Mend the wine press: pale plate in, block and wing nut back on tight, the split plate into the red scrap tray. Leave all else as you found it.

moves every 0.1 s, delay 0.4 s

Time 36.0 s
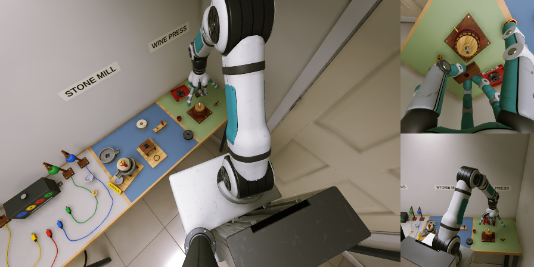C563 R498677399500600501434500575017t500482646i592470644m509513646r491513646l400468640e519544327

hold
R500500500
R500502500m503492498r497492498
R500504500
R501506500
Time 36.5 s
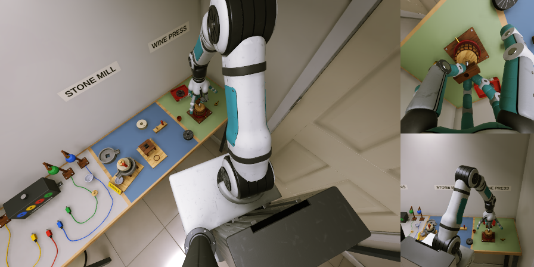C563 R498681394500600500427500568017t500482646i589471645m509513645r491513646l400468640e518544326

R501510499
R501513499
R501514499
R501513500
R501508500
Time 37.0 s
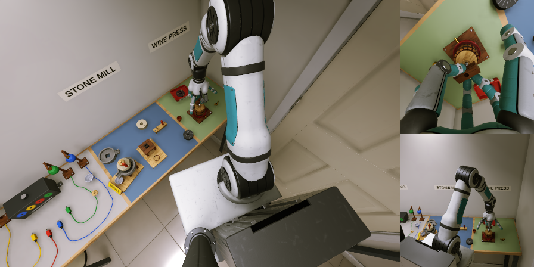C563 R498683394500600500427500569017t500482646i589471645m509513646r490513646l400468640e518545328

R501502499
Rt500512494m503491497r497491497
hold
Rt500509495m500495498r500495498
R501500499t500503498m501498499r499498499
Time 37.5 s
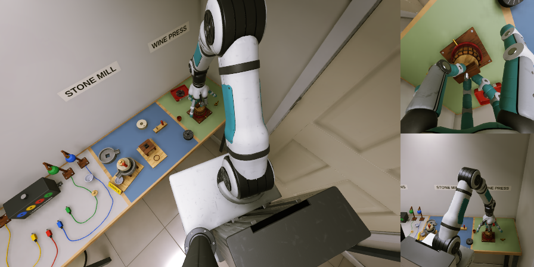C563 R498690394500600500427500569017t500482646i589471645m510513646r490513646l400468640e517548332

Rt500500499m500501500r500501500
Rt500499500
R501500499m501501500r499501500
Rt500499500
Rt500497500m503502500r497502500
R501498500t500493500i508498496m505506500r495506500l496499497
R501494500t500490500i515495491m507509500r493509500l494498495
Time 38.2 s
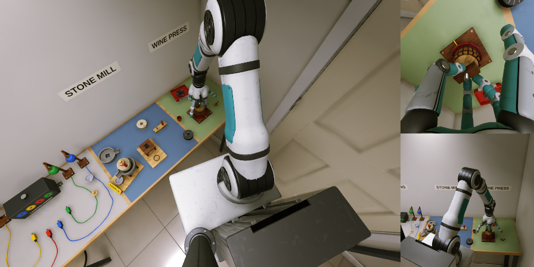C563 R498690394500600500427500569020t500480646i589471645m510515646r490515646l400468640e517548332

R501482499i516495490l494498495
R503472500t500496500i515495490m504505501l492497494
R515470508500499500500i510497492l492497493
R530476516i507498494l493498494
R541488522499498500500
R546500525500497500500i503499498
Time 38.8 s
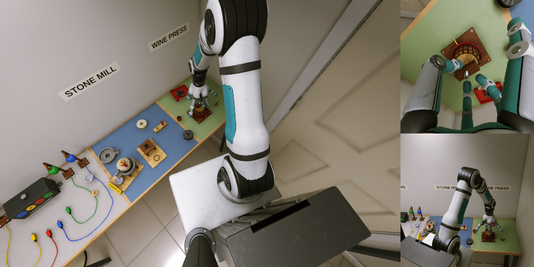C563 R498687394500600500427500569039t500471646i601467638m516522646r484522646l396466637e517546329

R543516524500498500500
R536529519500498500500
R523541511
R510546504
R502540500
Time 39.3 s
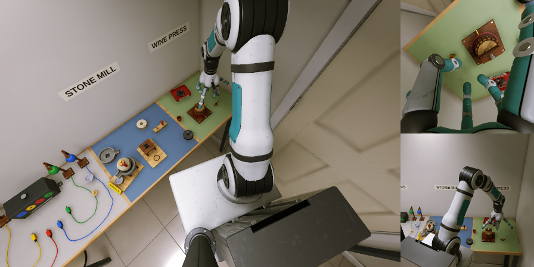C563 R514677403500600500425500566044t500470646i612464630m518524647r482524646l388464630e525545330

R500529499
R500515499
hold
hold
hold
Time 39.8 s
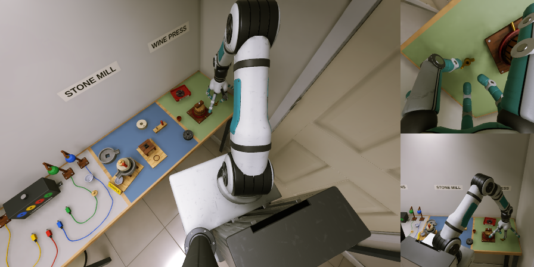C563 R525698409500600499424500565044t500470646i613464629m518524647r482524646l388464630e529558343

R500506499500491500500t500501500m499498500r501499500
R500513499500483500500t500505500m497496500r503497500
R501514499500488500500t500508500m495493500r505494500
R501511499500496500500t500511500m493491500r506492500
R501507499t500511500m493490500r506491500
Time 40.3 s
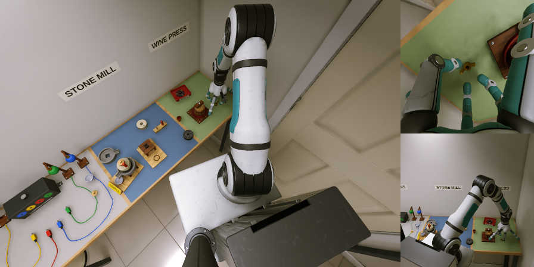C563 R524702409500600500423500564044t500470646i613464629m518524647r482524646l388464630e529560346

R500504499t500511500m495493500r507490500
Rt500505500m496495499r503496500
R500500499m497496499r503496500
Rt500503498m497497498r501498499
Rt500508496i497501502m496494496r503495497l503501503
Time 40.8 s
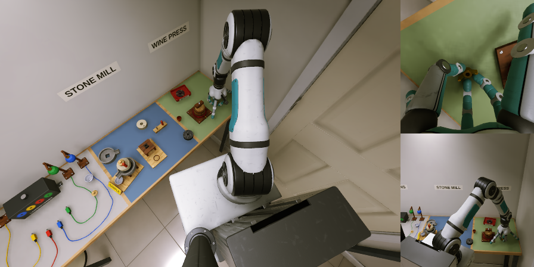C563 R525709409500600500414500552020t500483647i613464629m511514647r489516647l388464630e529564348

Rt500512493i494502505m494491494r505493494l506502505
R501498499i494502505r506493494
R501489499i494502505l506502505
R501478499i494502505r505493496l506502505
R500464499i494502505l506502505
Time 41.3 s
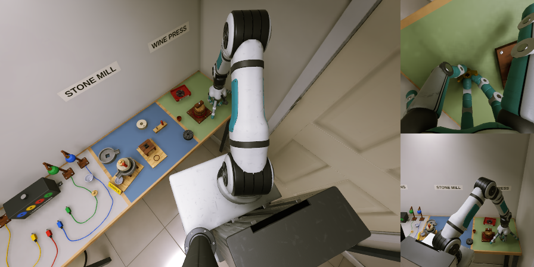C563 R524709409500600500414500552014t500486647i611464631m509512647r491512647l388464630e528564349

R499452499i494502504l506502504
R494445496i494502504l505501504
R486447490i493502504
R472460482i493502504m495491494l505501503
R460476475i494502504l502501501
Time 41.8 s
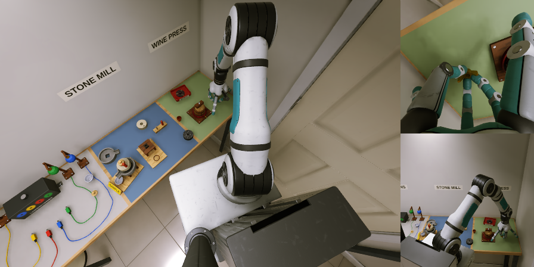C563 R524698409500600500414500552013t500486646i603467638m509512647r491512646l398467638e529559344

R454490472i495502503
R456498473l501501500
R470507481i499500500l503501501
R485513490
R495510496i499500500l505501502
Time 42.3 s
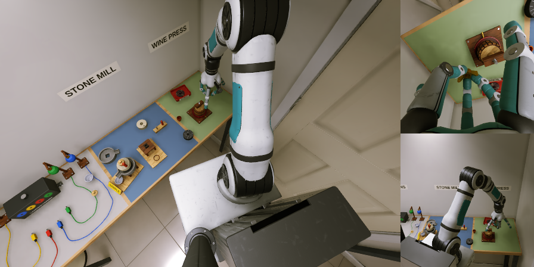C563 R510677400500600500414500552013t500486646i593470643m509512647r491512646l404469642e525544329

Ri498501501l505501502
R501499499
hold
hold
R502500500
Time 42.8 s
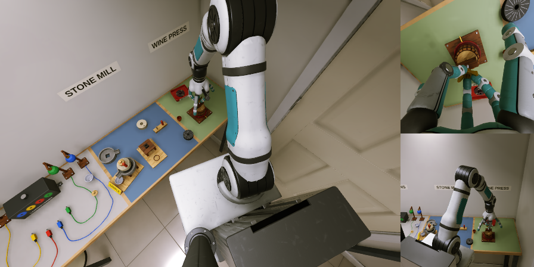C563 R499681393501600500414501552013t500486646i591471644m509512646r491512646l408470644e519544326

R502502499
R502504499
R501506499
R501509499
R501509500500502500500
R501505500501515500500
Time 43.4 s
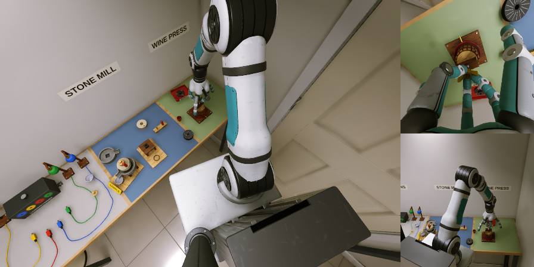C563 R499681393500600500414500552013t500486646i589471645m509512646r491512646l411471645e519544327

R501501499501530500500
R501501498500542500500
R501501499500550501500
R501500499500553501500
R500500499500551500500
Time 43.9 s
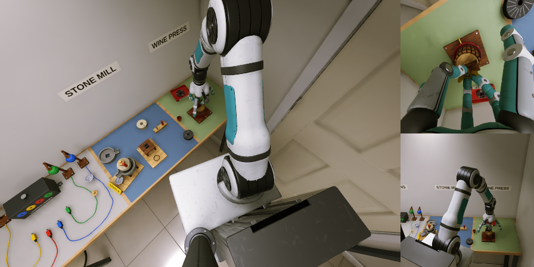C563 R499685393500600500420500560013t500486646i589471645m510512646r492512646l411471645e518546329

R500501499500535500500
R501500499500514500500
R501500499
hold
Rt500509495m495493496r504494496
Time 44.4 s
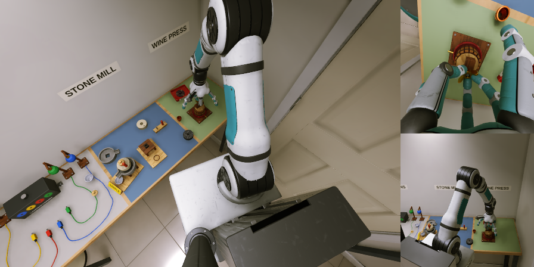C563 R499685393500600500496500600013t500486646i589471645m510511646r492512646l411471645e518546329

Rt500504498m498497498r502497498
Rt500499500m501500500r500501500
hold
Rt500499500m500501500r499501500
Rt500499500m500501500
Rt500497500i502499499m501502500r498502500l498500499
Rt500493500i507498496m504506500r496505500l493498497
Rt500490500i513495492m505508500r494507500l488496493
Rt500489500i513495492m506510500r493509500l487496492
Rt500491500i513496491m505508500r494508500l487496491
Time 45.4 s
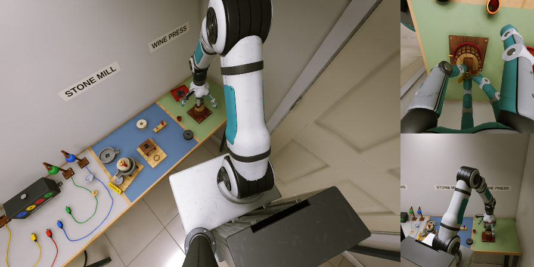C563 R499685393500600500509500600017t500484647i589471645m511513647r491514646l411471645e518546329

Ri511496492l490497493
Ri509497493l492497494
Ri506498495l494498495
R501499500i503499497l495498496
R500496504
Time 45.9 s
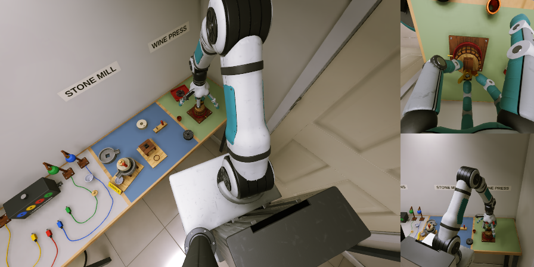C563 R499685393500600500508500600039t500472647i603466637m516522646r484522646l398467637e518546329

R499492509
R495493511500497500500i502499498
R490497509500493500500i503499497
R490499508500492500500
R494499509500493500500i502500498
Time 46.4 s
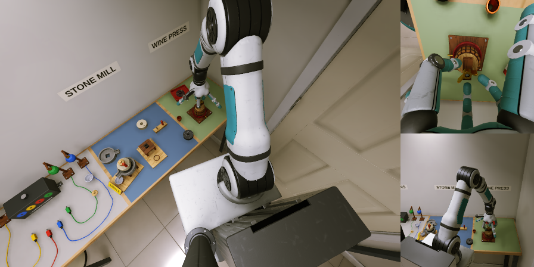C563 R499685394500600500508500600045t500469647i611464631m518525646r482525646l387463629e518546329

R498500509500494500500
R500500509500494501500
R503499511501492501500
R507499512501490500500i503499497
R513500507500489500500
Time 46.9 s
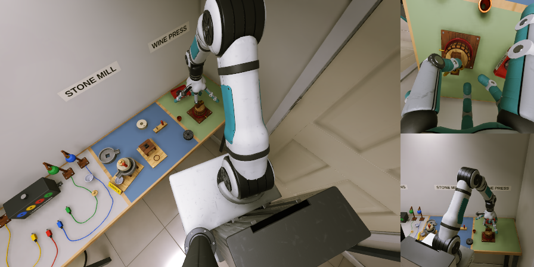C563 R494683399501600500498500600045t500469647i612464630m518525646r482525646l387463629e516548331

R518500500500488500500t500502499
R516499490500487500500
R510499482500487500500i502499498
R500500479500487500500t500498501
R491500480500487500500
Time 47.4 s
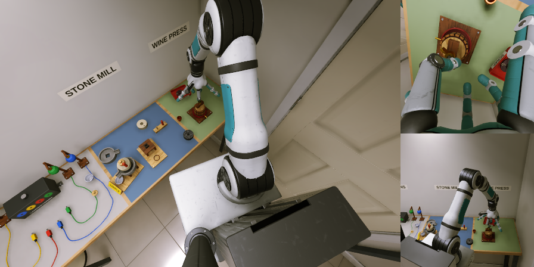C563 R496684405500600500482500598046t500469647i611464631m518525646r482525646l387463629e517550334

R483500486500487500500t500496502i500500499
R478499494500487500500
R479499504500487500500t500498501
R485500512500487500500
R495500517500488500500i502499498
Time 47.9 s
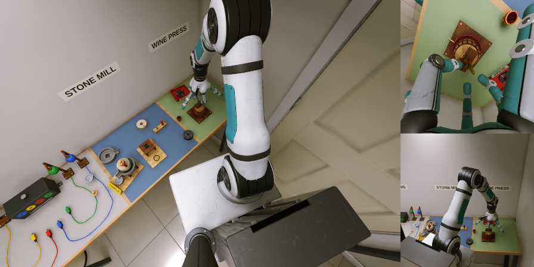C563 R498684397500600500458500591044t500471646i613463629m518525646r482525646l387463629e518547330

R505499517500488501500i502499498
R514499511501487501500t500503499
R520500503501487500500i504499496
R518500492500487500500
R514500483500487500500t500499500
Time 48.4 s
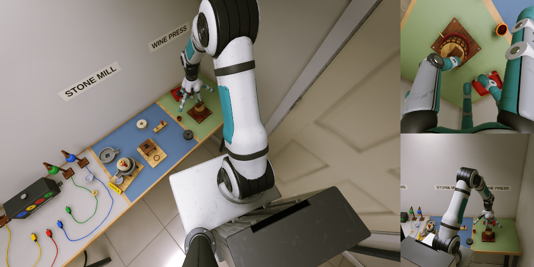C563 R490684400501600499437501578047t500466648i609465633m518525646r482525646l387463629e514549332

R505500478500487500500i502499498
R495499477500487500500t500497500
R486499482500487500500
R480499490500487500500i504499496
R480500500500487500500t500499500
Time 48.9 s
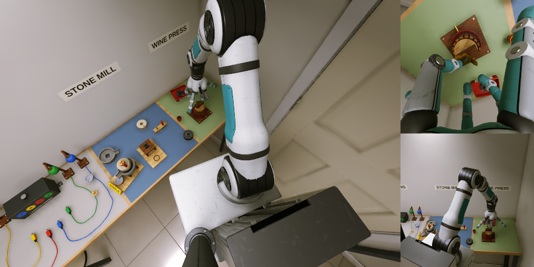C563 R497684399500600500420500560044t500471646i609465633m518525646r482525646l387463629e517548331

R484500509500487500500t500501500
R494499515500488500500i502499498
R503499517500488501500t500503500
R513500513500487501500
R520499505501486501500i504499496
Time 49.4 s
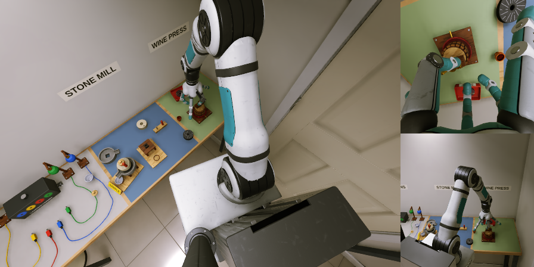C563 R489684393500600500408500538047t500466647i609465633m518525646r482525646l387463629e514546328

R520499494501487500500
R517499485500487500500
R509500479500487500500t500498501i502499498
R500500476500488500500t500498501
R493500481500489500500t500498501
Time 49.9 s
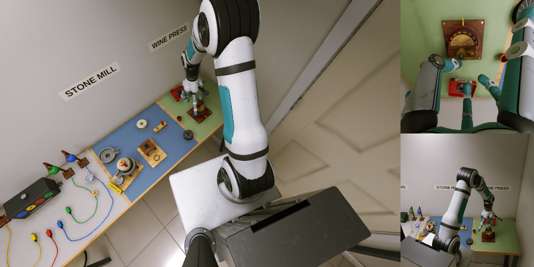C563 R491684399500600500401500515044t500471646i609464633m518525646r482525646l387463629e515548331

R491499488500491500500i504499496
R504499503500495500500
R520500515
R520502515t500501499i502499498
R509503506t500501499
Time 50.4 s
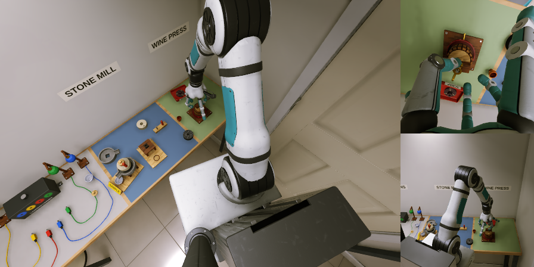C563 R494684389500600500400500491046t500468647i609464633m518525646r482525646l387463629e516544326

hold
Ri504499496
hold
hold
R501500500500505500500t500501500
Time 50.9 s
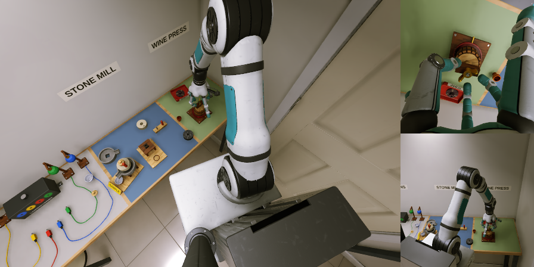C563 R499685393500600500401500487046t500469647i609464633m518525646r482525646l387463629e518546329

R501501500500509500500t500504500m497497500r502497500
R501501500500506500500t500508500m495494500r504494500
R501500500500502500500t500510500m494491500r506492500
Rt500511500m493490500r506491500
Rt500511500m493490500r507491500
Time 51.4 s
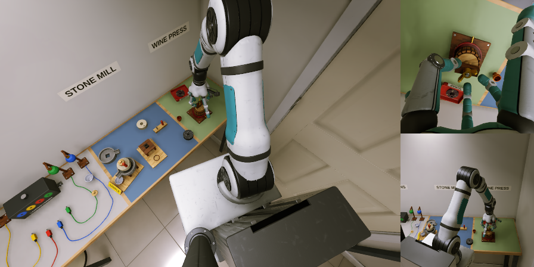C563 R499685393500600500401500490046t500469647i609464633m518525646r482525646l387463629e518546329

R501499499t500502500m498497500r502497500
Rt500506497i503499498m497495497r503496498l501501501
Rt500511494i499500500m494492494r505493495l504502504
R501499499500503500500t500510495i496501503m494493495l507502506
R501499500500521500500t500507497i494502505m495494497r503495498
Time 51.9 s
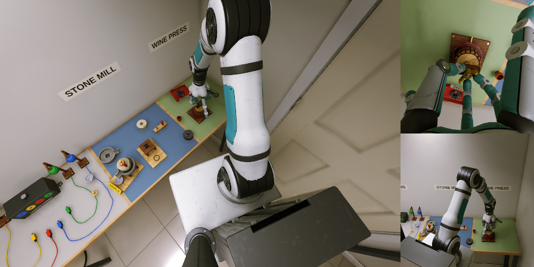C563 R499686393500600500400500495021t500482647i609464633m511515647r489516647l387463629e518546329

R501498500500540500500t500508496i494502505m495493496r504495497l506502505
R501498500500548500500t500510494i494502505m493491494r504493496l506502505
R501499499500550500500t500512493i494502504m492491493r505492495l506502505
R501499499501550500500t500513492i494502504m490490492r505490494l506502504
R501498500501550500500t500514491i495502503m490489491r506489493l503501502
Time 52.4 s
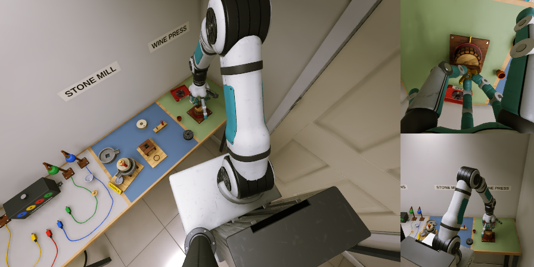C563 R499686393500600500400500509014t500486645i607465634m510513646r492512645l393465634e518546329

R501498500500550501500i494502503m490489492
R501498500500549501500i495502503r505490494l503501502
R500498500500549500500i495502503
R500498500500550500500i495502503
R501498500500550500500
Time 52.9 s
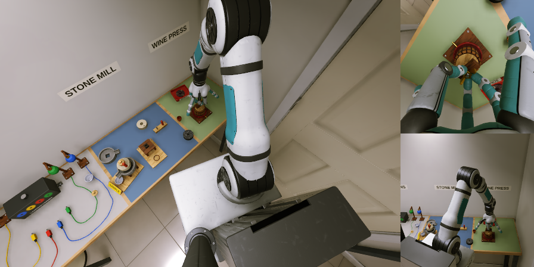C563 R499686393501600500448500585013t500486645i598468641m510512646r493512645l401468640e518546329

R501498500501549500500t500515491i498500501m489491492
R501498500501546500500i499500500r503488494
R501498500500543500500
R502499499500536500500t501515491m489494493r501486493
R502499499500529500500
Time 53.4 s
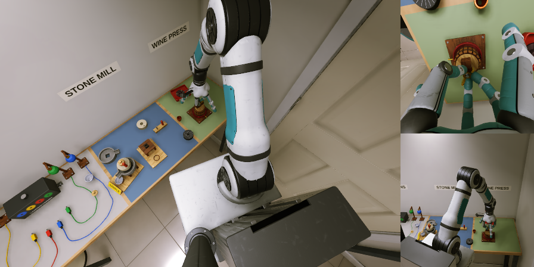C563 R499686393500600500538500592012t500486645i591471645m510510646r494513645l403469642e518546330

R502498498500517500500t501515491i499500500m488496494r500484492
hold
Rt501515491r498483492
hold
R502499498500498500500t501511493m491497496r502489494
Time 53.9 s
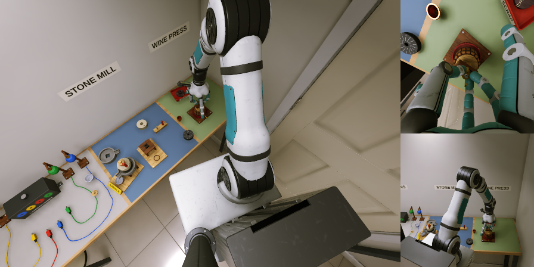C563 R498686394500600500590500543012t500486645i590471645m510508645r496515645l404469642e518546329

R502499498500485500500t500504498m497499499r499495499
R502498498500471500500t500499500m501500500r500501500
R502498499500466500500r500501500
R502499499500468500500m500500499
R502499499500475500500t500500499m500501499r500501500
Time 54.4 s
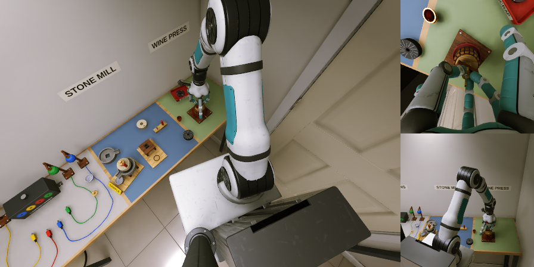C563 R499686393500600500592500540012t500486645i589471645m510508645r496515645l404469642e518546329

R501497499500483500500t500498499m501502499r498503500
R501489499500492500500t500493500i508498496m504507500r494505501l495498496
R501479499t500487500i516495491m506511501r491507501l491497493
R502466497t500487501i514496492m507513502r489509501l490497493
R502456494t500488501i513496491m507513502r489510501l489496491
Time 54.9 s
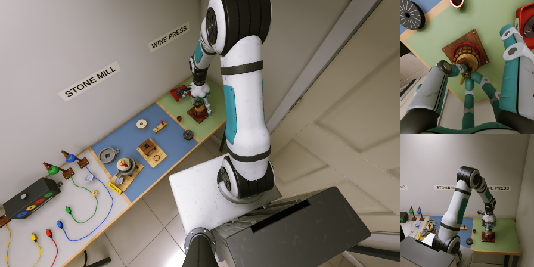C563 R499686393500600500558500581016t500484646i589471645m511510645r495516645l404469642e518546329

R504450488t500489501i511497492m507512501r490510501l491497493
R506449482t500489500i509497493m507511500r491510500
R507451477t500488500i506498495m507510500r492510500
R508455475t500488500m507510500r492510500l496499496
R507463478499499500500t500488500m507510500r492510500
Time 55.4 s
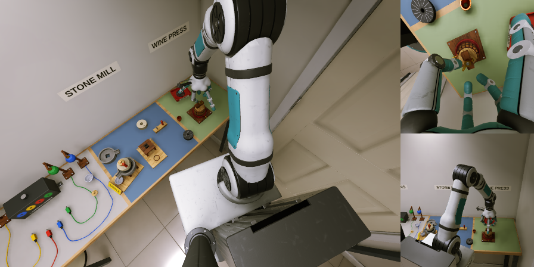C563 R499672392500600501552499585043t500469646i603467637m518523646r484525646l393465634e520540320

R505472484i501499499m505508500
R503485492i502499498l497499497
R502495498l497499497
Ri501500499
Rl497499497
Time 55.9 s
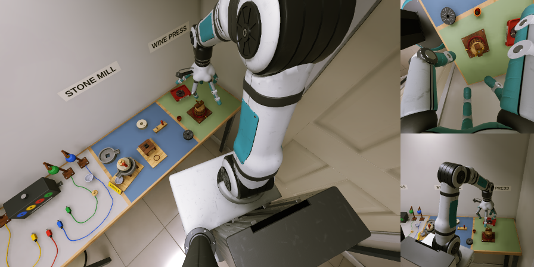C563 R502647381500600501552499586079t500452647i611464631m528538647r472539647l390464631e527530298

hold
R501499499
hold
hold
hold
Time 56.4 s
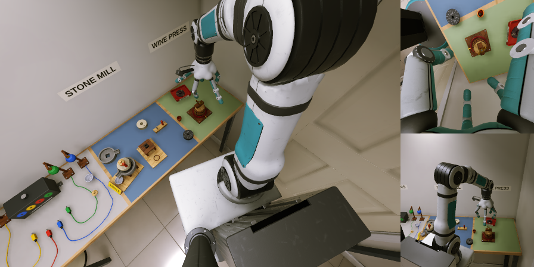C563 R503643379500600500552500586089t500447647i613463629m531542647r469543646l389464631e528529295

hold
hold
hold
hold
hold
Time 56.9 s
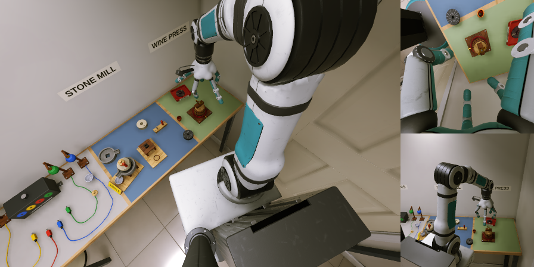C563 R503643379500600500552500586089t500447647i613463629m531543647r469543646l389464631e528529295

hold
hold
hold
hold
hold
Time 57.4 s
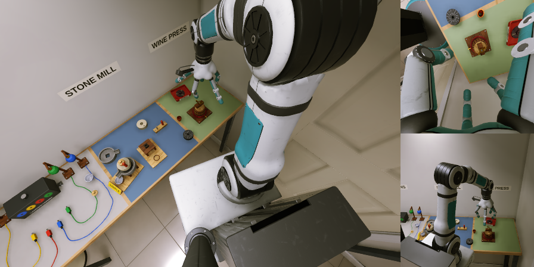C563 R503643379500600500552500586089t500447647i613463629m531543647r469543646l389464631e528529295

done
